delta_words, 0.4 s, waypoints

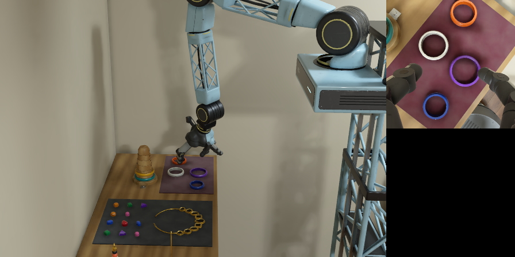R 0 961 1977, -25 88 40, 84 -2 55, 88, tips 0 -57 176, 30 124 157, 0 54 178, -30 124 158. Camera 1059, 0 39 92, 100 0 0

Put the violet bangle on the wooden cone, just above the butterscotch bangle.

R right 30 down 20 away 22 ccw 4 open 1t500499500i500499501m500501500r500502498
